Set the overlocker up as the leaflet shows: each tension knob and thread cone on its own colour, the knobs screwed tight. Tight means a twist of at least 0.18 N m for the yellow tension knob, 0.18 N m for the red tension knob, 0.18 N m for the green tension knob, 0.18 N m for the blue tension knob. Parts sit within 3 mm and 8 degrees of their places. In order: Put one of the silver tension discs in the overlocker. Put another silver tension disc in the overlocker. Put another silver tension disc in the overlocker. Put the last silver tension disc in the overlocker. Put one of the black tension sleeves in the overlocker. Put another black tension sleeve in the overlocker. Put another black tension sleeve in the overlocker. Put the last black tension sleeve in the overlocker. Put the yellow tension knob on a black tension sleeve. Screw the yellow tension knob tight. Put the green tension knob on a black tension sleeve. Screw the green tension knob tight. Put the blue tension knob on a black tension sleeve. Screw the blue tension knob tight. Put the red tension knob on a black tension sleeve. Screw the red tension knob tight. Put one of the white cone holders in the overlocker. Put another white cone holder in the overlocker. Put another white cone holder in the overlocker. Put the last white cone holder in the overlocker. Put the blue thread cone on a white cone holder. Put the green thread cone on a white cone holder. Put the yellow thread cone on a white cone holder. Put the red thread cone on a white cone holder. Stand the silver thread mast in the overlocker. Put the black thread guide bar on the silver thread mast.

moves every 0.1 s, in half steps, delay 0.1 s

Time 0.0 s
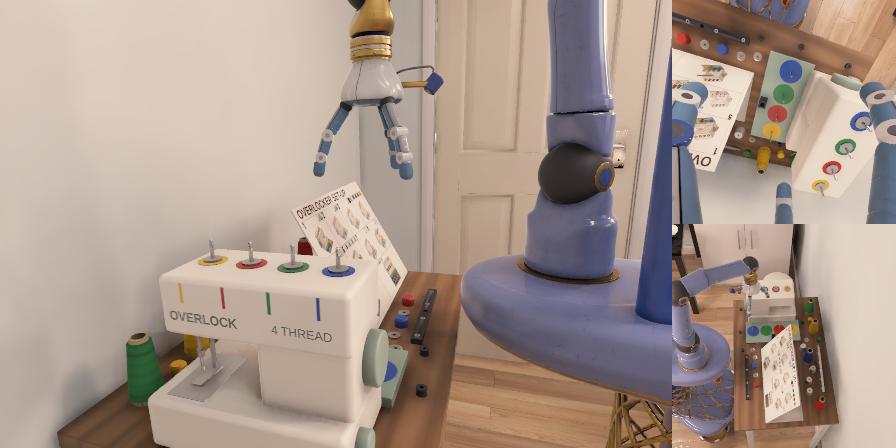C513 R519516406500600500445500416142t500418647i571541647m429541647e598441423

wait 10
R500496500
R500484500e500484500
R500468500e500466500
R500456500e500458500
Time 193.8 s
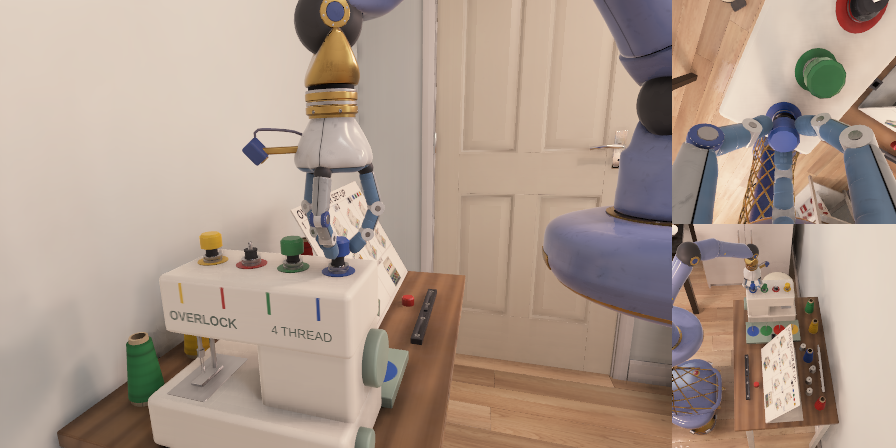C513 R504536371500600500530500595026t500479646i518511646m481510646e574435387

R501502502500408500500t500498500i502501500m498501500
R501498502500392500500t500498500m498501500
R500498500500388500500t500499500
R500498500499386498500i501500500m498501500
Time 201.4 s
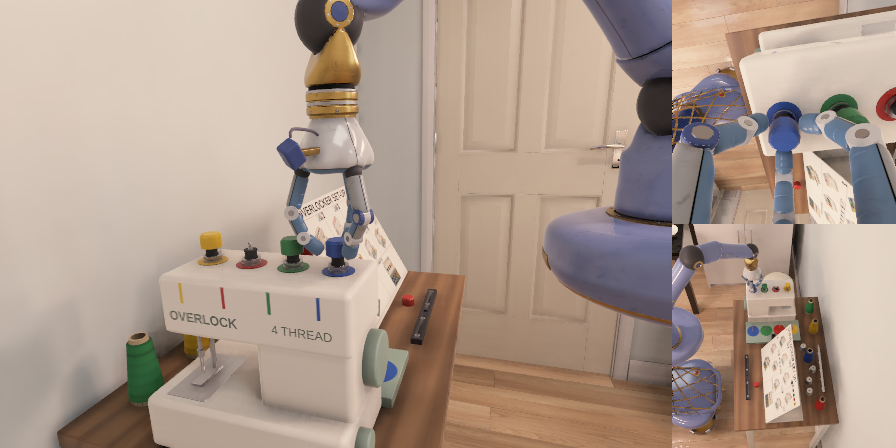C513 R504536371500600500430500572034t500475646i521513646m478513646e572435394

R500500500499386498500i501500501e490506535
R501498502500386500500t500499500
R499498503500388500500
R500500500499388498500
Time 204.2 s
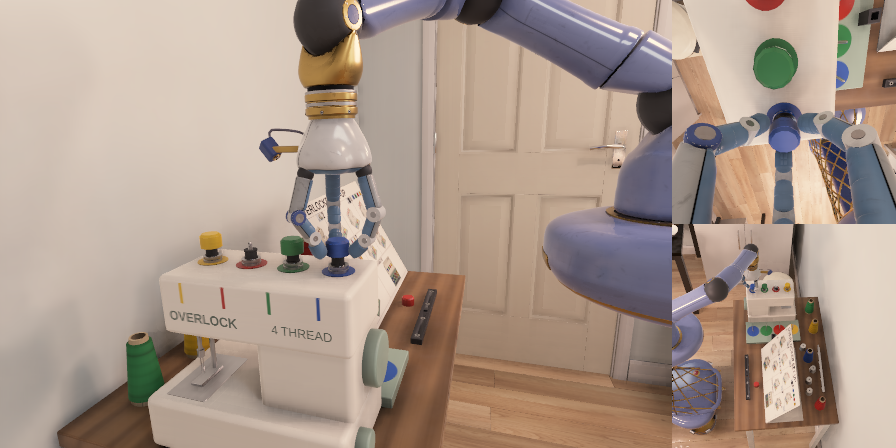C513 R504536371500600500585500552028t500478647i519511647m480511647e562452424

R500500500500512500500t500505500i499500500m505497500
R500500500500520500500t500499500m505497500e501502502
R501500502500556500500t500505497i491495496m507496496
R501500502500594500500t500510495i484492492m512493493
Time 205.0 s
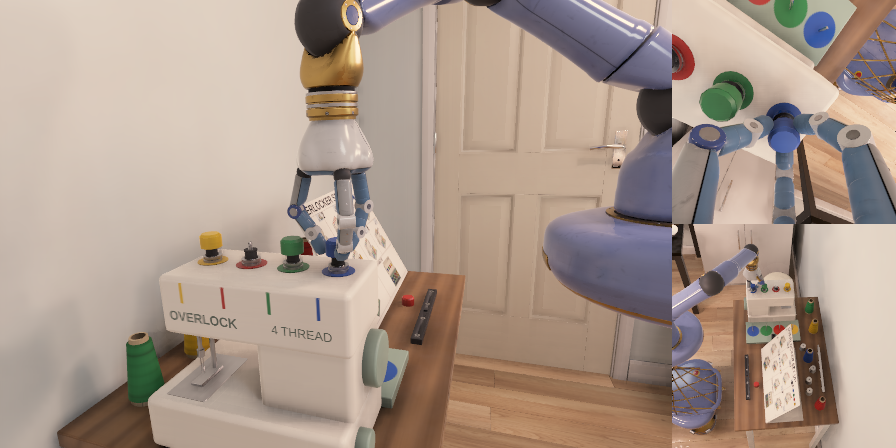C513 R504537371500600500586500449023t500480646i517508646m484510646e565446418

R500498500501612502500e510480478
R500498500501614502500
R500498500500614500500
R500498500500612500500
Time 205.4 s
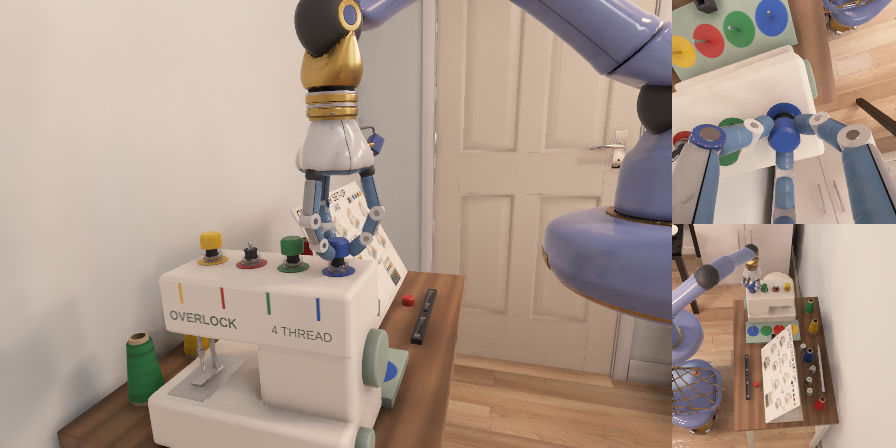C513 R504537371500600500517500401023t500481646i517508646m484510646e567441412

R500498500501612502500
R500498500501614502500
R500498500501614502500
R500498500500612500500
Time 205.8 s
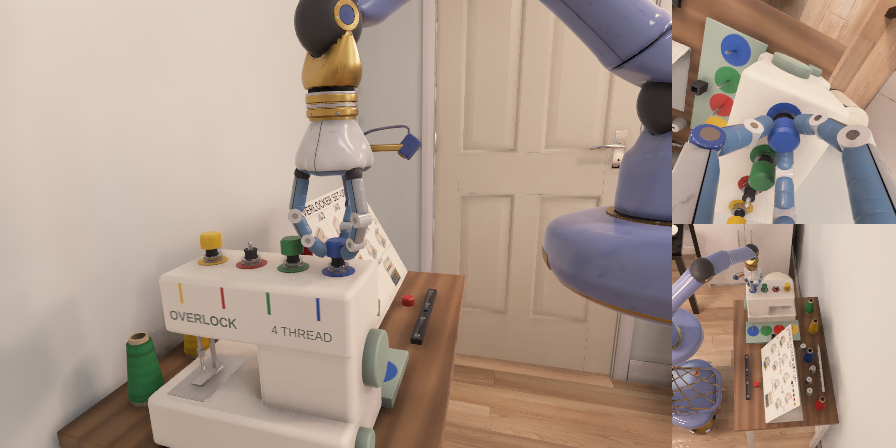C513 R504537371500600500437500423023t500481646i517508646m484510646e569438406

R500498500498614501500i479492489m517487489
R500498500501614502500
R500496500501612502500
R500498500500612500500e508494479
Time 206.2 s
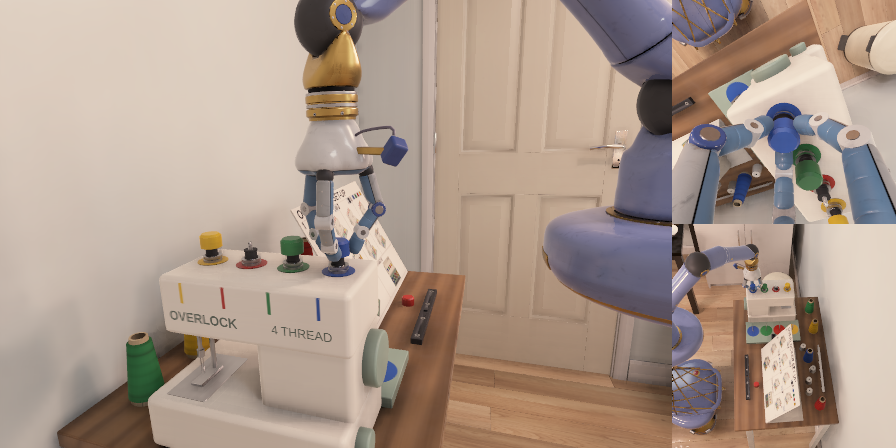C513 R504537371500600500400500498023t500480646i517509646m483510646e571436399

R500498500500614500500
R500498500501614502500
R500496500501614502500
R501496502500614500500
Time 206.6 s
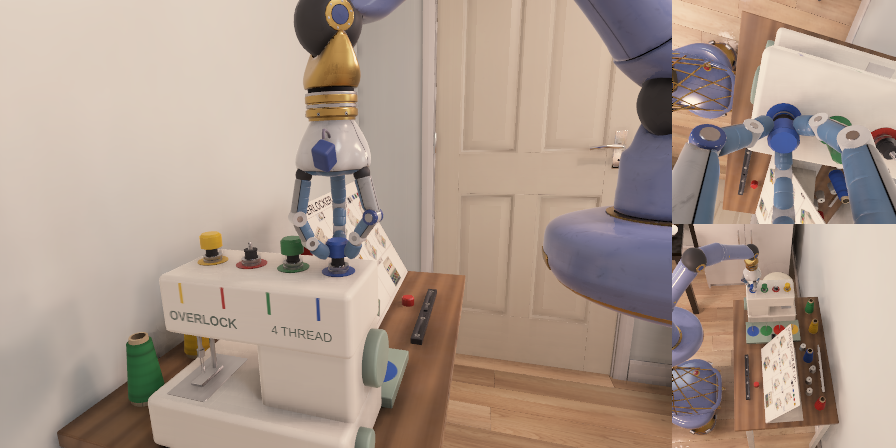C513 R504537371500600500433500575023t500481646i516509646m483510646e572435394

R503498501500614500500
R502498499501612502500
R502498499500612500500
R502496499500604500500
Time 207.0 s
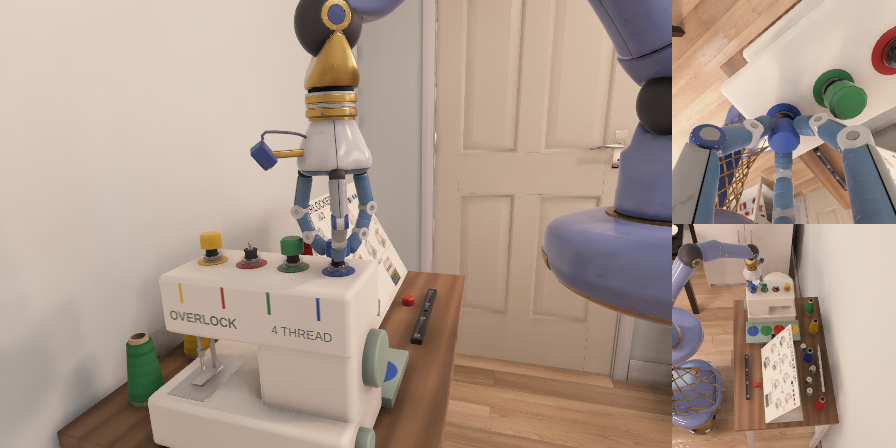C513 R504537371500600499513501599023t500481646i516509646m483510646e574435388

R502496499502566499500
R502498499502524499500i481491490
R502498499500504500500
hold
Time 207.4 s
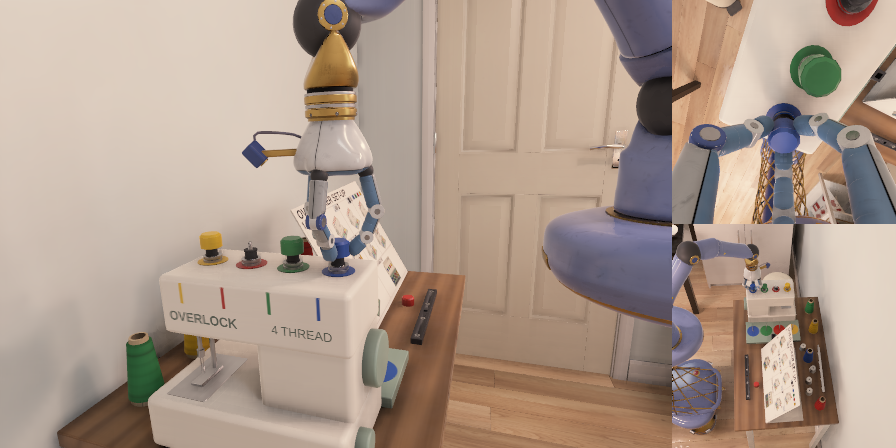C513 R504537371500600500542500591023t500481646i516509646m483510646e574435385

R502496499500498500500t500511495i485493493m514490492
R502496499500496500500t500504499i495498498m505497498
R502498499500492500500t500499500i501500500m499500500
R502498499500488500500t500499500i501500500m499501500
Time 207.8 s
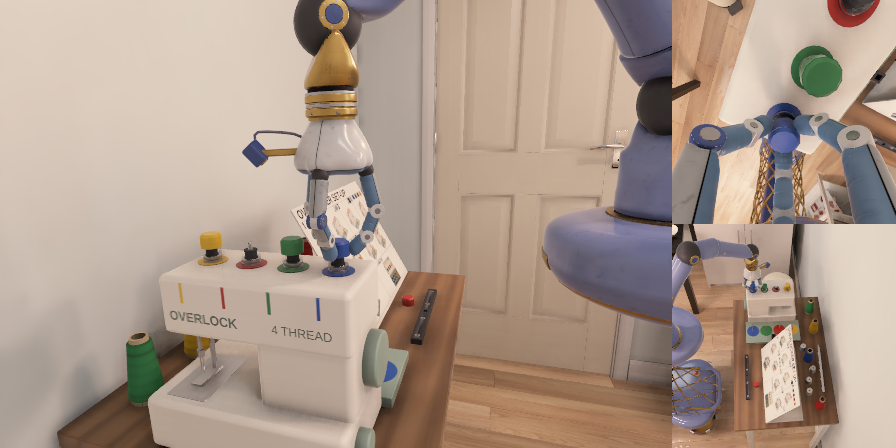C513 R504537371500600500539500592025t500479647i518510647m482510647e574435385

R502498499500480500500t500498499i501500499m499501499
R502498499500444500500t500498499i501501499m498501499
R501500502500406500500t500497500i502501499m497502500e493500530
R500500500500390500500
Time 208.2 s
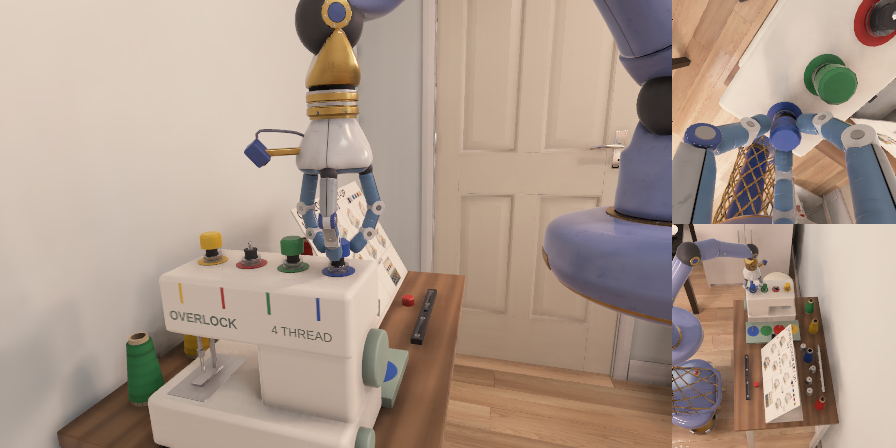C513 R504537371500600500498500600031t500477646i520512646m480511646e574435389

R500500500499386498500i502500500
R500500500499386498500i502501500
R501500502500388500500t500499500
R501500502500386500500
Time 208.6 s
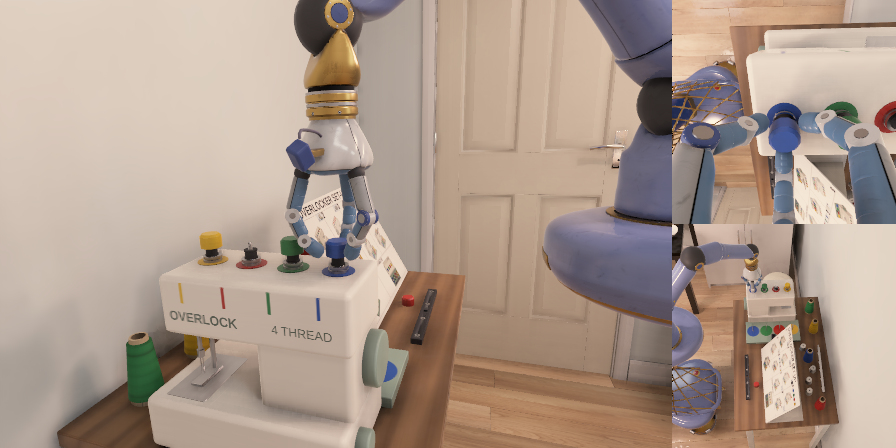C513 R504537371500600500430500571034t500476646i522512646m478512646e572435393

R500500500500386500500t500499500
R500500500499386498500
R500498500499386498500
R500498500500386500500
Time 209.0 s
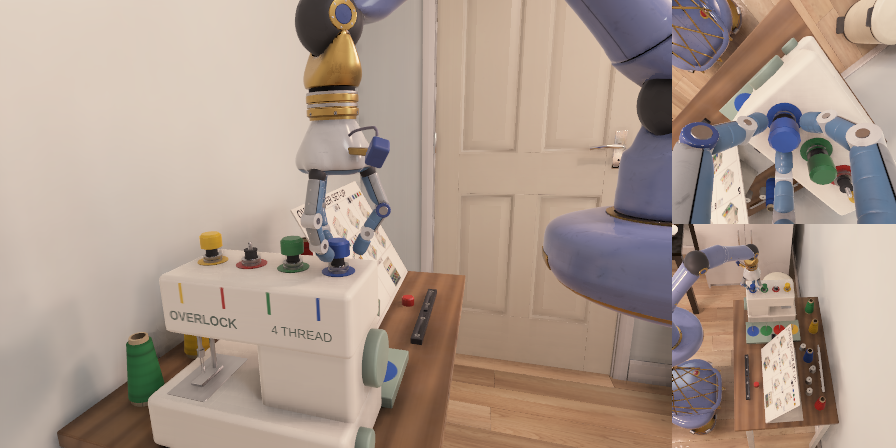C513 R504537371500600500402500482035t500474646i522513646m478512646e571436401

R500500500500386500500e490512533
R500500500500388500500
R500500500500386500500
R500500500501386497500
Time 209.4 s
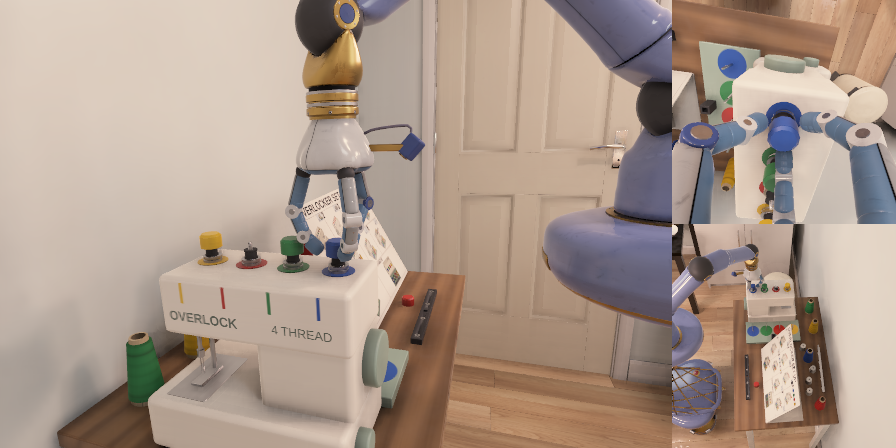C513 R504536371500600500441500419035t500474646i522513646m478512646e569438406

R500500500501386497500
R500502500500386500500
R500500500500388500500
R500500500500386500500e488520533
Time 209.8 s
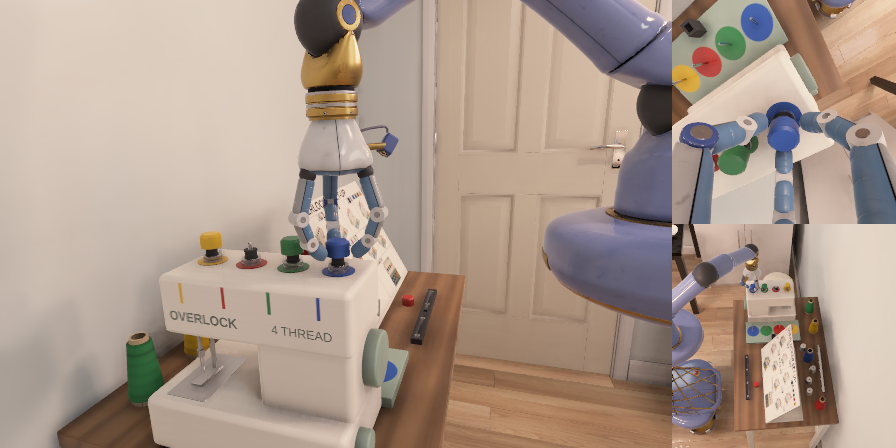C513 R504537371500600500534500406035t500474646i522513646m478512646e567442413

R500500500499386498500
R501500502499386498500
R500500500500386500500
R500500500500386500500
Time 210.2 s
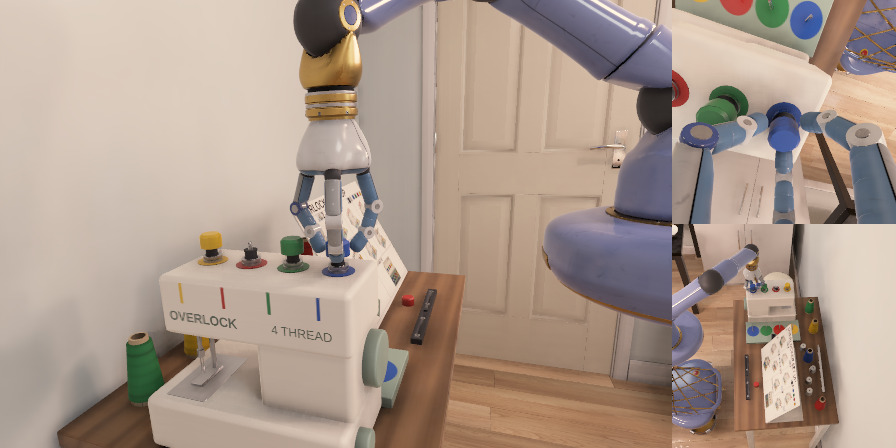C513 R504537371500600500594500466035t500474646i522513646m478512646e564447420

R501500502500388500500
R500500500500386500500e490528527
R500500500500394500500
R500500500500434500500
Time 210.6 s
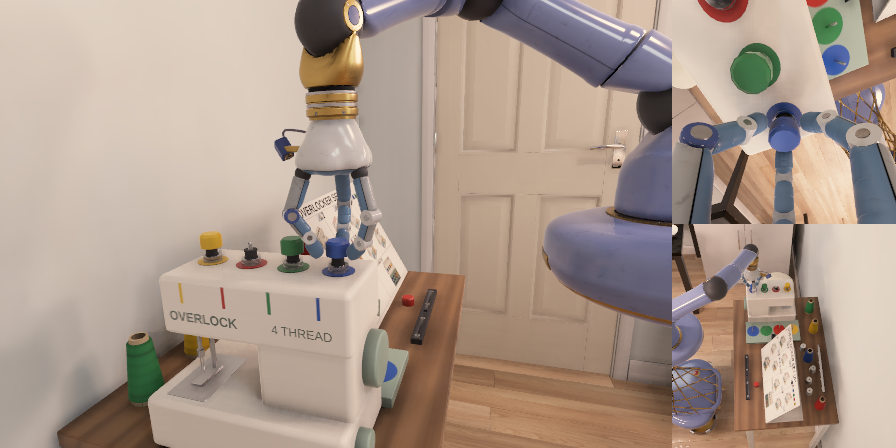C513 R504537371500600500589500547035t500474646i522513646m478512646e562452425

R502500499500476500500
hold
hold
R500500500500506500500t500502500i498499500m502499500
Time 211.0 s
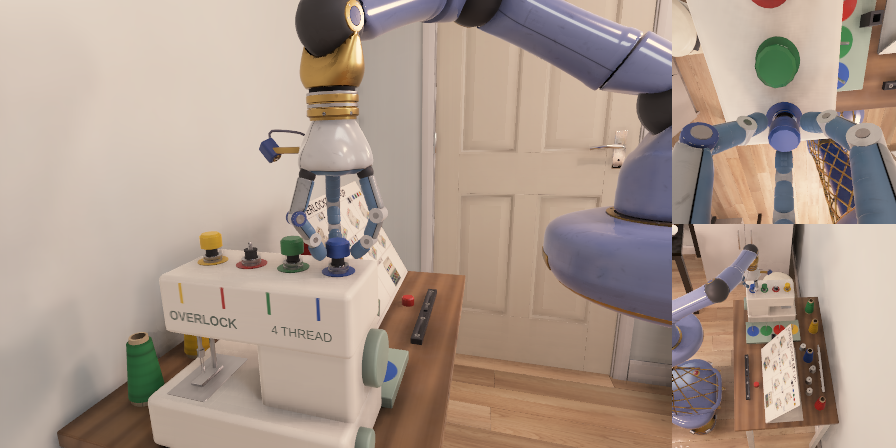C513 R504537371500600500583500556035t500474646i522513646m478512646e562453425

R500500500500508500500t500504500i496498500m504498500
R500498500500510500500t500504500
R500498500500510500500t500504500i496498500m504498500
R500500500500510500500t500504500i496498500m504498500
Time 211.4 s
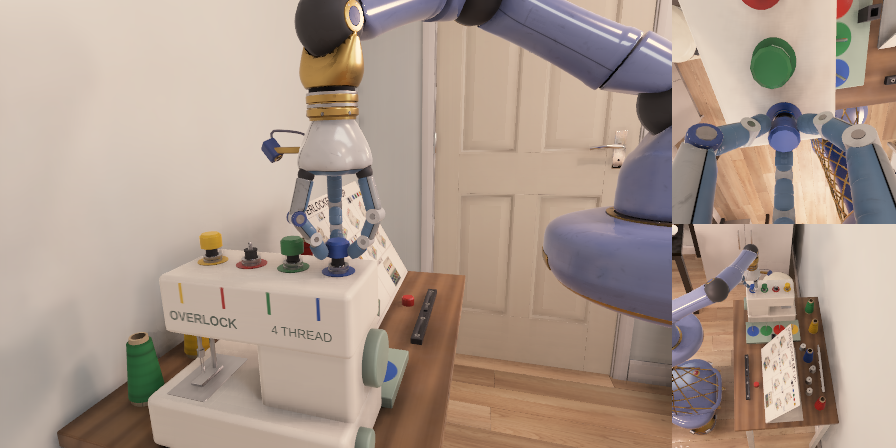C513 R504537371500600500587500550027t500478646i519511646m482511647e562452425

R500500500500520500500t500499500i499499500m500499500
R500500500500556500500t500505498i493496497m507496497
R500502500500594500500t500511495i486493493m514491493
R500500500500612500500t500514494i482492491m517490491
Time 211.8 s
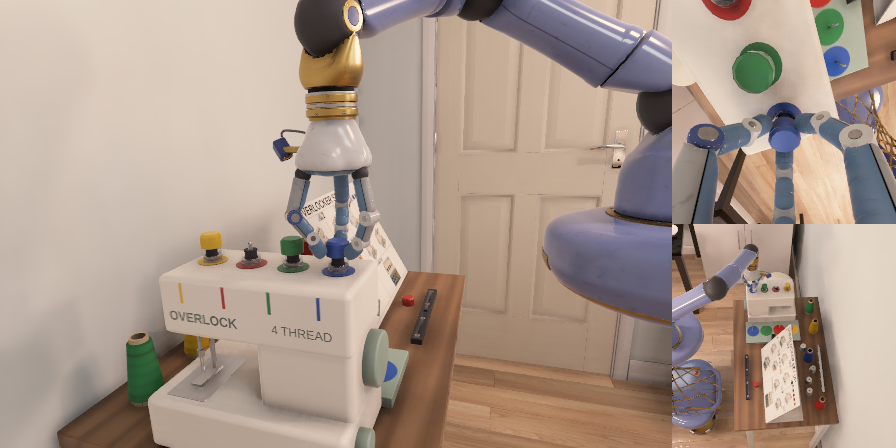C513 R504537371500600500599500511024t500480646i518509646m483510646e563449422

R500498500500614500500t500514494i481492490m517489490e508480480
R500498500501614502500
R500498500501614502500i481493490m517488490
R502498499500616500500
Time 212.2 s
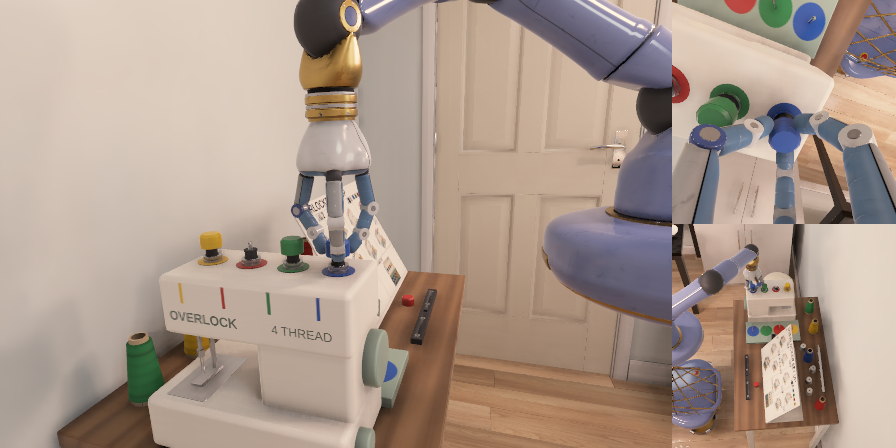C513 R504537371500600500572500431023t500481646i518508646m484510646e565445417

R500498500500614500500
R500498500501614502500
R500498500501614502500
R500498500500614500500i481494490
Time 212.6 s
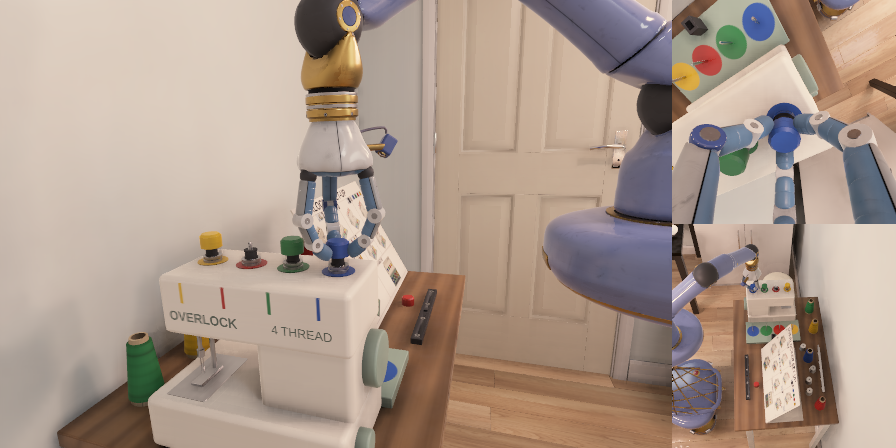C513 R504537371500600500494500400023t500481646i518508646m484510646e567440410

R500498500500616500500
R499498498500614500500e507490477
R500498500500614500500i481495490m516487489
R500498500501614502500
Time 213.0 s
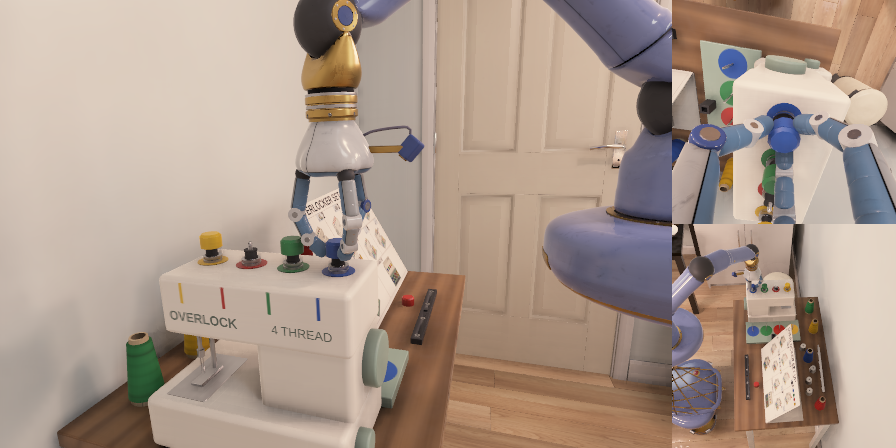C513 R504537371501600500420501441023t500480646i517508646m484510646e569438405

R500498500501614502500
R500498500501614502500
R500498500500614500500
R500498500500616500500
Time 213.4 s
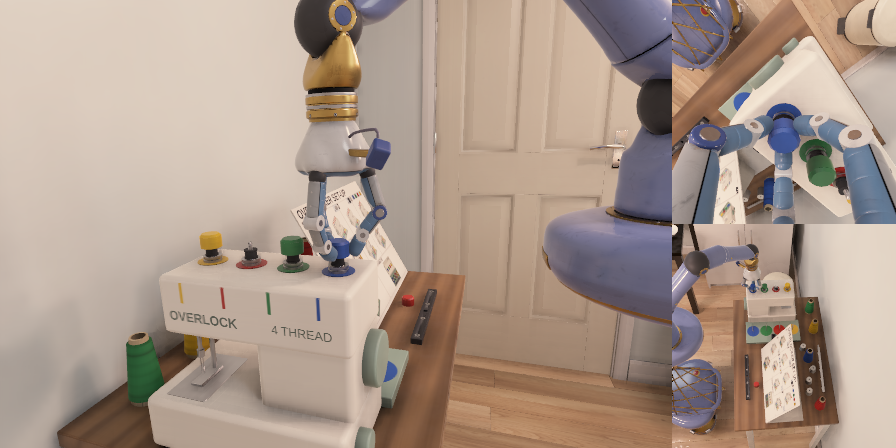C513 R504537371501600500403500523023t500481646i516509645m483509646e571436398

R500498500501616502500
R501498502501614502500
R501498502501614502500
R500498500501614502500
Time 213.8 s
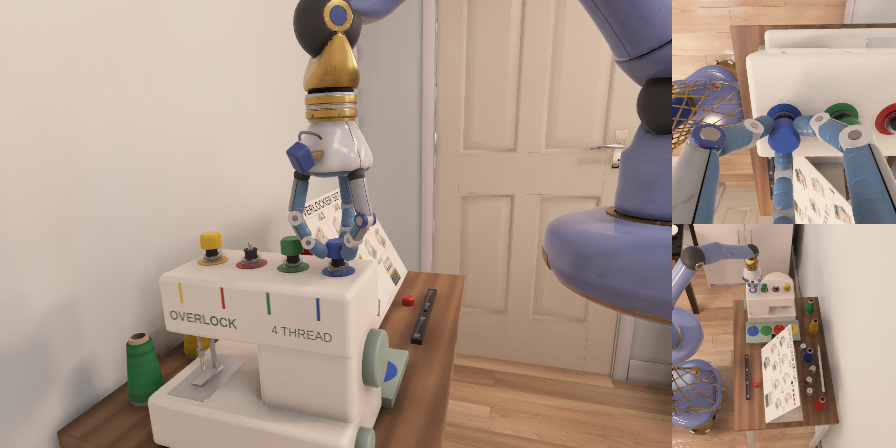C513 R504537371500600500455500589023t500481646i516509645m483509646e573435391

R502498499500610500500t500513493i482495491m518488489
R502498499500584500500e504500488
R501498502501556502500t500511495i484496493m515489491
R501498502501544502500t500508496i486497494m513489492
